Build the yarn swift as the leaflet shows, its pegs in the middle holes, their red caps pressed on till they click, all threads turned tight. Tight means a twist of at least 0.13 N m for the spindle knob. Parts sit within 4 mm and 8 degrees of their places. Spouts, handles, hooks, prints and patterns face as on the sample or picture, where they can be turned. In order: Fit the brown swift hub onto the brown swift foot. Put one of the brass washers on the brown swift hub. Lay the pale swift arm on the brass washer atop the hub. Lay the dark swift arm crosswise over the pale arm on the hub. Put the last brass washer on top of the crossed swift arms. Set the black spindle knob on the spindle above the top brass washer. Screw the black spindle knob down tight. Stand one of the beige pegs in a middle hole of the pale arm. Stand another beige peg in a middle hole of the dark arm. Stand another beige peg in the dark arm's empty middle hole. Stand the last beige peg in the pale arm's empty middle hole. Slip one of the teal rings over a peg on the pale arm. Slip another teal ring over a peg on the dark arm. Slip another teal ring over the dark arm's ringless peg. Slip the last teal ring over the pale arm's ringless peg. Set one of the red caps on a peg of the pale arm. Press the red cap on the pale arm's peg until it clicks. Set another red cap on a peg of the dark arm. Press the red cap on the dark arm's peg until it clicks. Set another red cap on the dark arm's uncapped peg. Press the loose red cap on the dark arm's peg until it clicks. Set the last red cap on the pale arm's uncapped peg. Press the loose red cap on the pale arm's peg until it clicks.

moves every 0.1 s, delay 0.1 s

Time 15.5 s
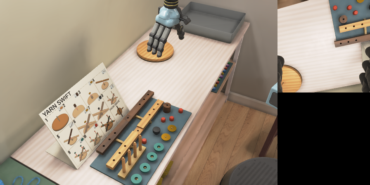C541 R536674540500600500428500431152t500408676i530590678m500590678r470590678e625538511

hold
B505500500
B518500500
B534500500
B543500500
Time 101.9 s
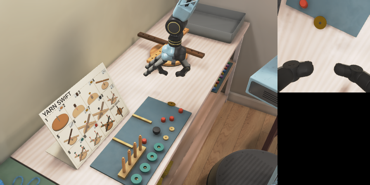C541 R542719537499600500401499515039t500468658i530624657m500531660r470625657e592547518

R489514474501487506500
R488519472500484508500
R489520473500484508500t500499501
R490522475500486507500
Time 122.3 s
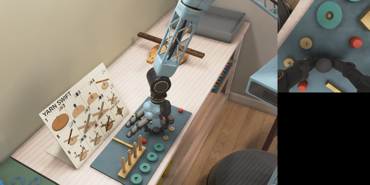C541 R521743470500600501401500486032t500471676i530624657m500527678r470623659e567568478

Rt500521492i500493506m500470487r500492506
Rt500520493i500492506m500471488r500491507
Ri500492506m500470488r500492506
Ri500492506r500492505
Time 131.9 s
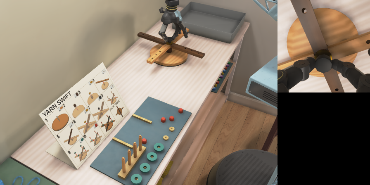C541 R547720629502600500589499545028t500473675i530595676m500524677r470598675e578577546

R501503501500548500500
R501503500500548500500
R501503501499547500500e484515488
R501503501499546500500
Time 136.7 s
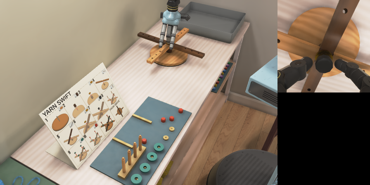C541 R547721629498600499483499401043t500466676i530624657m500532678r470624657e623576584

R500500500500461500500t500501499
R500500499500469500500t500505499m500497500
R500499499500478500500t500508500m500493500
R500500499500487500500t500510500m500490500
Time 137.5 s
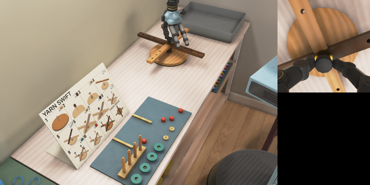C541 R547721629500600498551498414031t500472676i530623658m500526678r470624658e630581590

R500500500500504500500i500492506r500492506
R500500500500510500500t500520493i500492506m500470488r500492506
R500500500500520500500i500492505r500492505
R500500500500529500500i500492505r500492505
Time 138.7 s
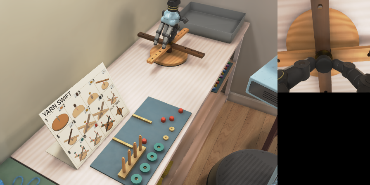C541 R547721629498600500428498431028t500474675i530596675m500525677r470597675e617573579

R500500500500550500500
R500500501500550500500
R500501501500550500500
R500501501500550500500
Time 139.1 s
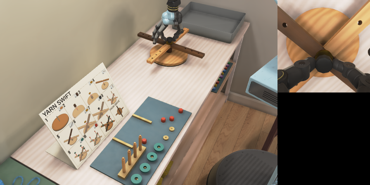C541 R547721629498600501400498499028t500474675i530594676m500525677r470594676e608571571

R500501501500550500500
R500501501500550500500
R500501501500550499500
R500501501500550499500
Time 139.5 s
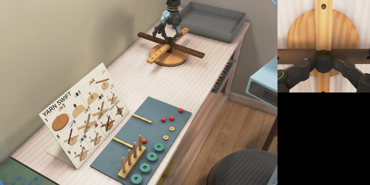C541 R547721629499600502426498567028t500473675i530594676m500525677r470594676e599570564

R501501501500550500500
R501501501500549500500
R501501501500549500500
R501501501500550499500
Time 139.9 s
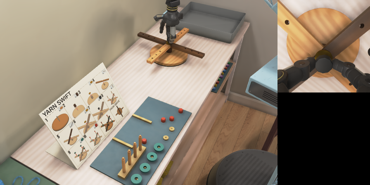C541 R547721629500600501491499600028t500473675i530594676m500525677r470594676e591572557

R501501501500550499500
R501501501500550500500
R501501500500550500500
R501501500500550500500
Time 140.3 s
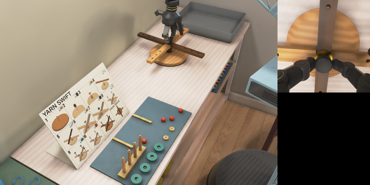C541 R547721629501600500561499579028t500473675i530594676m500524677r470594676e583575550

R501501500499549499500
R501501501499548500500e482513486
R501502501500547500500
R501501500500547499500
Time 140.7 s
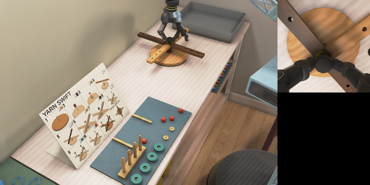C541 R547721629501600499599499517028t500473675i530594676m500524677r470594676e575579544

R501502500500548499500
R501502500500548500500
R501501500500544500500
R501501501499538500500t500517494m500475490
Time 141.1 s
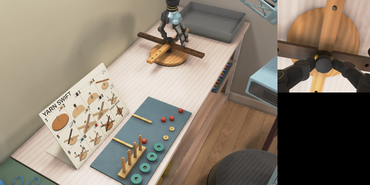C541 R547721629500600499586499448028t500473675i530594676m500525677r470594676e569584538

R501501501500529500500t500507498m500489497
R501502500500520500500t500499500m500499500
R501502500500511499500m500499500
Rt500499500m500500499
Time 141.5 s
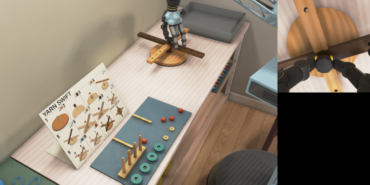C541 R547721629499600498554499416030t500473676i530594676m500526678r470594676e566587536

R501502500500500500500t500499500m500500499
R501501500t500498500m500501500
Rt500494500i500507497m500505500r500507497
R500500499500498500500t500494500i500516491m500506501r500516491
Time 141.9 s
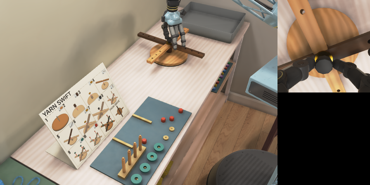C541 R547721629499600498551499414033t500471676i530594676m500527677r470594676e566588535

R500500499500493500500t500496500i500517491r500517491
R501500500500485500500i500516490m500502500r500516490
R501500500500475500500i500514491r500514490
R500500500500467500500i500512491r500512491
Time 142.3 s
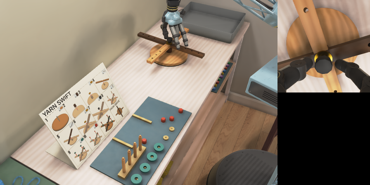C541 R547721629500600498561499420044t500466676i530612667m500533678r470612667e567587536

R500500500500460500500i500509493r500509493
R500499500500455500500e510491509
R500499501500452500500
R500500500500452500500
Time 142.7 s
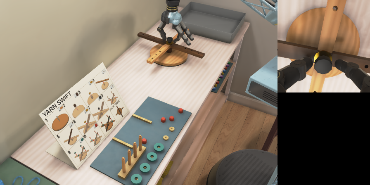C541 R547721629501600498594499466044t500466676i530624658m500533678r470624657e571583540

R500500500500452500500
R500500500500452501500
R500499500500452501500
R501499500500452500500
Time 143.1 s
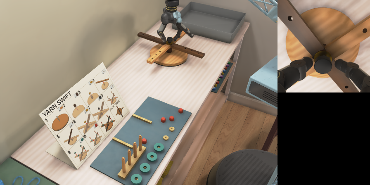C541 R547721629502600499593499537044t500466676i530624658m500533678r470625657e577579546

R501500499500451500500
R500500500500450500500
R500499501500450501500
R500499500500450501500
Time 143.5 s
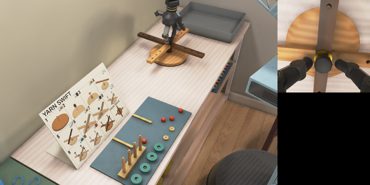C541 R547721629502600501544499590044t500466676i530624657m500533678r470625657e584574551

R500499500500450500500
R500500500500450500500
R500500500500451500500
R501500500500451501500
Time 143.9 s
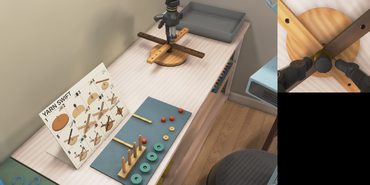C541 R547721629501600502470499595044t500466676i530624657m500533678r470625657e592572558

R500499500500450501500
R500499500500450500500
R500500500500450500500
R500500500500451500500
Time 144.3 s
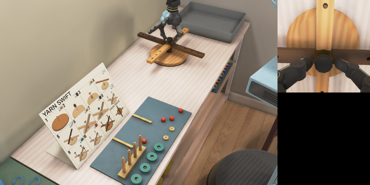C541 R547721629499600502413499550044t500466676i530624657m500533678r470625657e601570566

R500500500500451500500
R500500500500450500500
R500500500500450501500
R500500500500450501500e519505516
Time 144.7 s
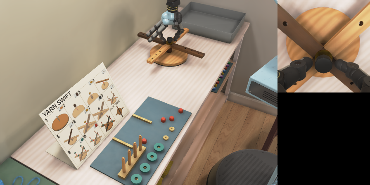C541 R547721629499600501403499477044t500466676i530624657m500533678r470625657e610571573

R500500500500450500500
R500500500500451500500
R501500500500451500500
R501499500500451500500
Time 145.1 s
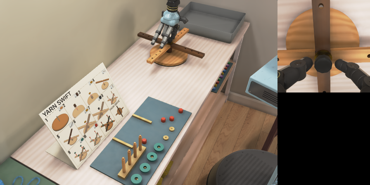C541 R547721629498600499444499417044t500466676i530624657m500533678r470625657e618574580

R500500500500451500500
R499500500500454501500
R500500500500459501500
R500500500500466500500t500502500m500498500
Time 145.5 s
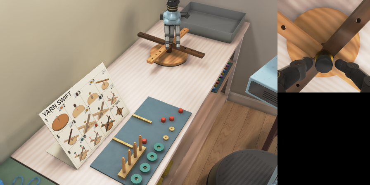C541 R547721629499600498513499401044t500466676i530624657m500533678r470625657e626578587

R500500500500476500500t500506500m500495500
R500500499500485500500t500509500m500492500
R501500499500493500500t500503500
Rt500504499i500499500m500494499r500499501
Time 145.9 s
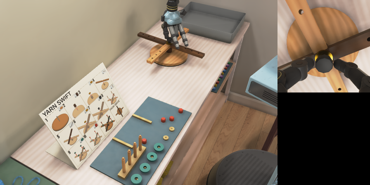C541 R547721629500600498550499413035t500470676i530624657m500528678r470625657e629581590

Rt500511497i500496503m500484495r500496503
Rt500519493i500493506m500473489r500493506
R500500500500503500500t500520492i500493505m500472488r500492506
R500500500500508500500t500521492i500494504m500470488r500492506
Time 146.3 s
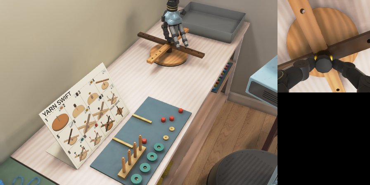C541 R547721629500600498551499414029t500473675i530617664m500525677r470621660e630581590

R500500500500517500500i500495503r500492506
R500500500500527500500i500499501r500492505
R500500500500535500500i500502499r500492505
R500500500500542500500t500520493i500503498r500492505
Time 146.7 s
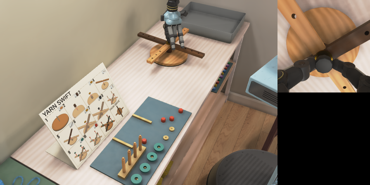C541 R547721629499600498529498404028t500473675i530605672m500525677r470611668e627579588

R500500500500546500500r500492505
R500500500500548500500r500492505
R500500500500550500500i500499500
R500500500499550499500
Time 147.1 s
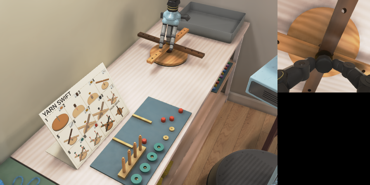C541 R547721629498600499464498407028t500474675i530608670m500525677r470601674e621575582

R500500500499550499500i500497502r500499500
R500500500500550500500i500494503
R500500500500550500500
R500501500500550500500i500497501r500498501
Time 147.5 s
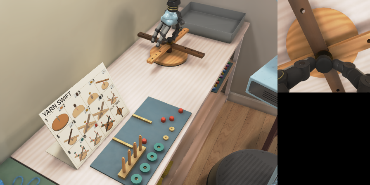C541 R547721629498600500410498457028t500474675i530605672m500525677r470598675e613572575

R500501501500550499500i500496502r500497501
R500500501500550499500
R500501501500550500500i500495502r500497501
R500501501500550500500
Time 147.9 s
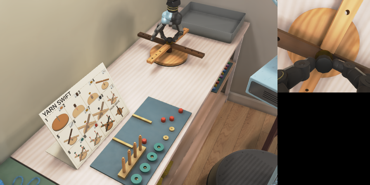C541 R547721629499600501405499530028t500473675i530599675m500525677r470596676e604570568

R500501501500550499500
R500501501500550499500i500498501
R501501501500550500500
R501501501500550500500
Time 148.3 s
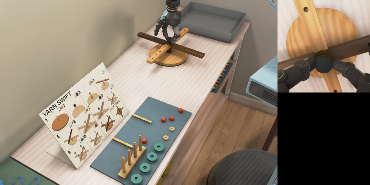C541 R547721629500600502451499587028t500473675i530596676m500525677r470594676e595571560

R501501501500550500500
R501501501500549499500
R501501501500549499500
R501501500500550500500
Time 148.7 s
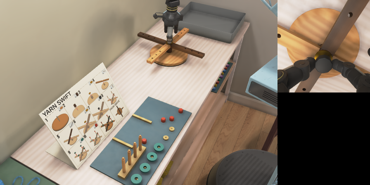C541 R547721629501600501523499597028t500473675i530594677m500524677r470594676e587573553

R501501500500550500500
R501502501499550500500
R501501500499549499500
R501501500500548499500
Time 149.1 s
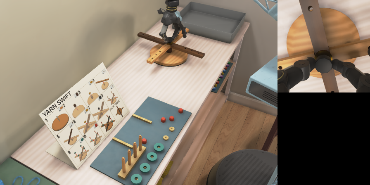C541 R547721629501600500583499556028t500473675i530594677m500524677r470594676e579577547

R501502500500548500500
R501501500500548500500
R501502500500548500500
R501502500500547499500e484515487
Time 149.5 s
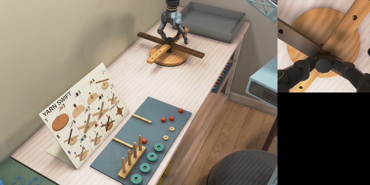C541 R547721629501600499599499487028t500473675i530594677m500524677r470594676e573581542

R501501500499545500500
R501502501499540500500
R501502500500532500500t500511497m500484495
R501502500500523499500t500499500m500499500
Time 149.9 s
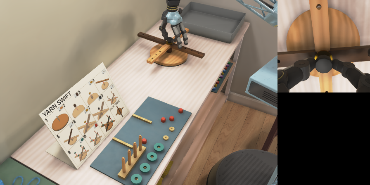C541 R547721629500600498570499429028t500473675i530594677m500524677r470594676e567586537

R501502500500514500500m500501500
R501502500500506500500t500499500
Rt500499500
Rt500499500m500500499
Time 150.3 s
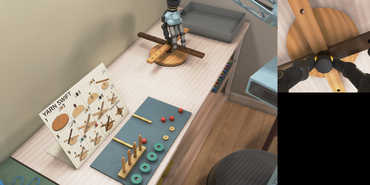C541 R547721629499600498551499414032t500471676i530594677m500527678r470594676e566588535

Rt500495500i500502499m500504500r500502499
Rt500494500i500516492m500506500r500515492
R500500500500495500500i500523487m500505501r500520489
R500500500500488500500i500522486r500520488
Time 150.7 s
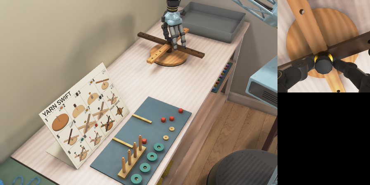C541 R547721629500600498551499414039t500468676i530598675m500530677r470598675e566588536

R500500500500479500500t500499500i500515489r500515489
R500500500500470500500i500506495r500511491e506494505
R501499500500462500500i500505496r500508494
R500500500500456500500i500504496
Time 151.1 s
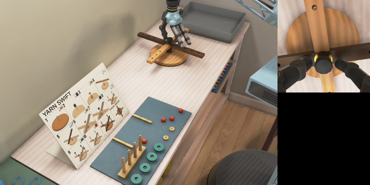C541 R547721629500600498574499433044t500465676i530620661m500533678r470620661e568586537

R500499500500453500500r500502498
R500500500500453500500i500503497
R500499500500453501500i500505496
R500499500500452501500
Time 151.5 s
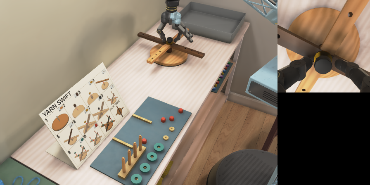C541 R547721629502600499600498494044t500465676i530621660m500533678r470624657e573582542

R501500500500452500500i500503497
R500500500500451500500
R500500500500451500500
R501499500500451501500e515491512
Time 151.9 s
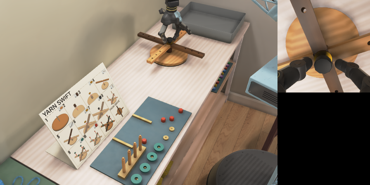C541 R547721629502600500578499562044t500465676i530625657m500533678r470624657e580577548

R500499500500450501500
R500500500500450500500
R501500500500450500500
R500499500500450500500
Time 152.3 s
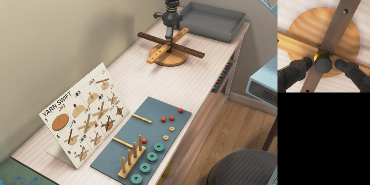C541 R547721629501600501515499599044t500465676i530625657m500533678r470624657e586573554

R500499500500450501500
R500500500500451501500
R500500501500451500500
R500499500500450500500
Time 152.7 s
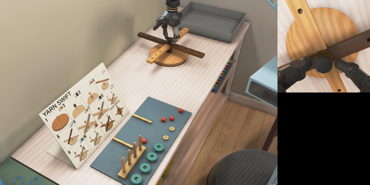C541 R547721629500600502444499583044t500465676i530625657m500533678r470624657e595571561

R500499500500450500500
R501500501500451501500
R500500500500451501500
R500500500500450500500
